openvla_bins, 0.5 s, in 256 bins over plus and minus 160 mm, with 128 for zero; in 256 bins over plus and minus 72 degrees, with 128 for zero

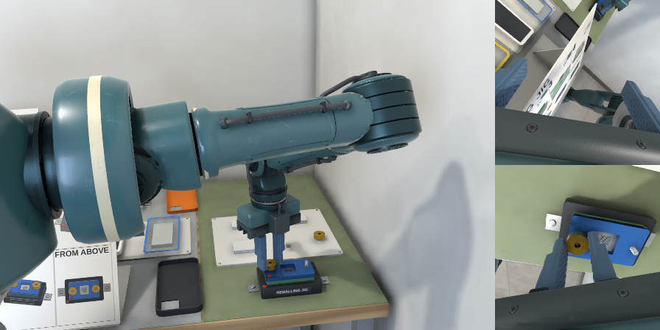R 43 180 965, 4 93 37, 86 -22 46, 25. L -473 -87 875, 76 59 28, 41 -10 -91, 110. Base. Camera 1435, -4 -93 -37

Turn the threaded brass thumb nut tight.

127 128 129 132 225 167 0 128 128 128 128 128 128 255 128 128 128
